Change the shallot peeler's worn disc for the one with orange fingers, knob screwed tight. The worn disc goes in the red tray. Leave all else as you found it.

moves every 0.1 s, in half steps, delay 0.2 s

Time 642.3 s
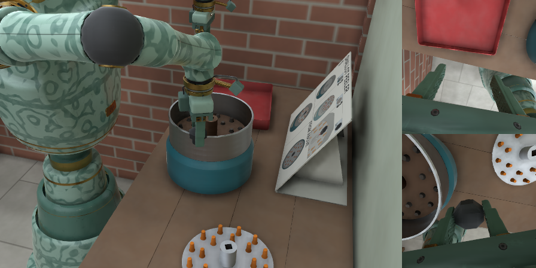C534 R499647459500600500514500401042e467561405 L501642585500600500475500403066e455574640

R495602472498516499500 L510508407e588566454
R498606490498514499500 L509508406
R498606499500510500500 L507506404
R500602500 L507504401
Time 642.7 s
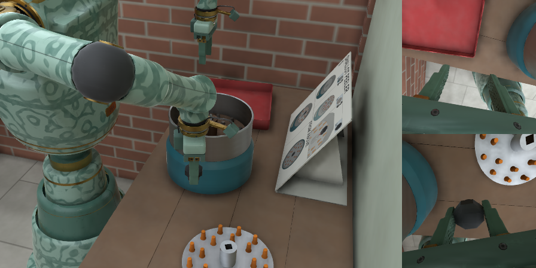C534 R497667449500600499502499400042e464572398 L503643565500600500475500403062e471588633

R499584502 L507506401
R500560503 L507506401
R500532503 L508504403
L507504404
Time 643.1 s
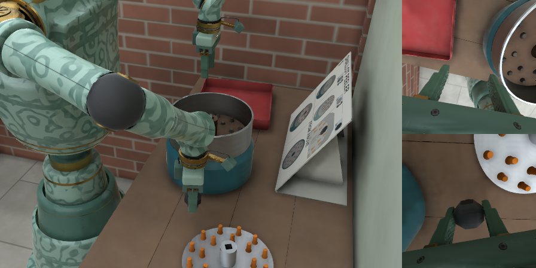C534 R497687449499600499499499400042e466586402 L505644543499600500475500403062e490597616

L506506403e546514408
L507506404e537514406
L507506407498500499500e530508411
L507504414e522504417
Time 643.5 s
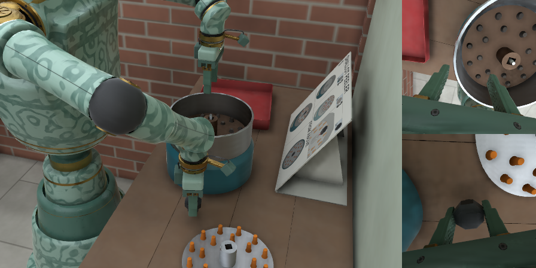C534 R497690449500600499499499400042e467589403 L506644524499600501475500403062e503600595

L505504431e513504435
L503502450e506502453
L501502474
hold
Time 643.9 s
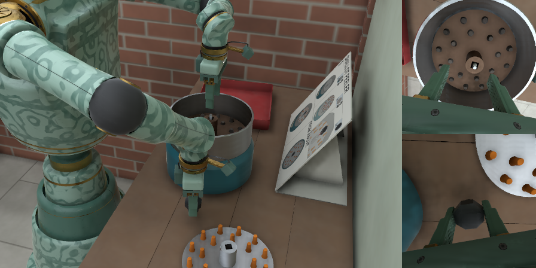C534 R497690449500600500499500400042e467589403 L508645504500600501475501403062e508601576

hold
L500502500
hold
R500510500 L499512502
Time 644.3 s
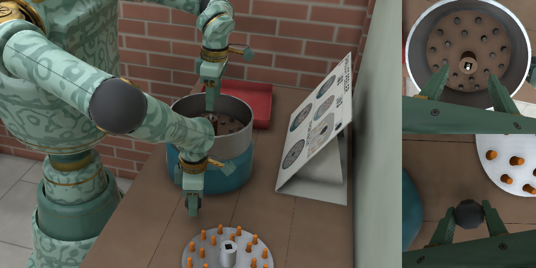C534 R497690449500600500499500400042e467589403 L508645502500600500475500403062e508601573

R500526500 L496534502
R500534500 L495552503
R500528500 L495560503499500502500
R499520502 L495560503e479548506
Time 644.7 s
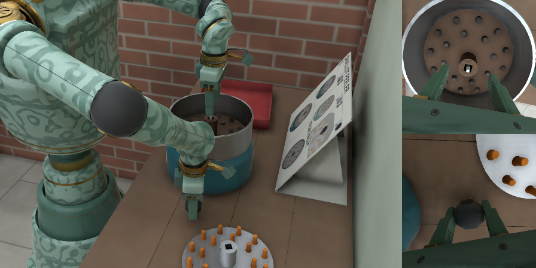C534 R497693449500600499499499400042e467591404 L508650502500600500475500403062e507604574

R499516502 L496554502e480544502
R497514500 L497546500
L497542500
R500504500500500500520 L499532502
